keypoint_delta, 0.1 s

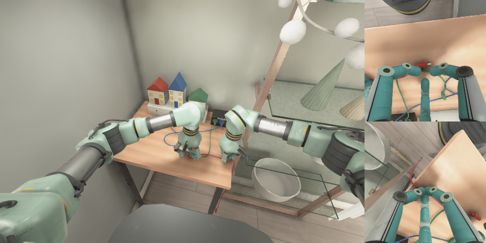R 196 595 394, 1 100 0, -100 1 7, 0, tips 0 -8 146, 5 2 147, -6 2 147. L 29 577 409, -2 100 4, -99 -1 -16, 20, tips 0 18 133, 16 -9 133, -15 -9 133. Base. Head 12 43. Camera 611, 0 69 73, 100 0 0

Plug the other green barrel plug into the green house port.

R500502500503501500494501500t500511494i483491489m516491490 L500489513492497520492501493t500500500i500500500m500500500 B500500500
